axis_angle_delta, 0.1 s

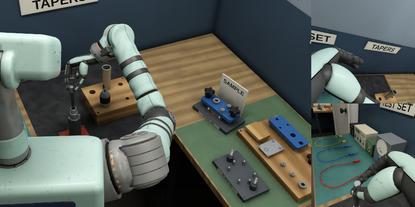R 460 -77 1079, -60 27 -76, 41 91 -1, 1, tips 13 29 104, 13 48 105, 5 38 53. L 438 158 1309, 24 -89 -40, -91 -35 23, 81, tips 13 10 103, 18 -89 104, 3 -89 105. Camera -492 -159 1900, 72 -13 -68, -11 -99 8

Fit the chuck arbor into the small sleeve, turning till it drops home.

right position: -0.1 0.0 -0.4; gripper: 0.0; thumb: 0.1 1.2 -0.4; index: 0.2 -1.2 -0.4; middle: 0.0 0.0 0.0
left position: 0.0 0.0 0.0; rotation: 0.82 -0.57 0.02 0.1
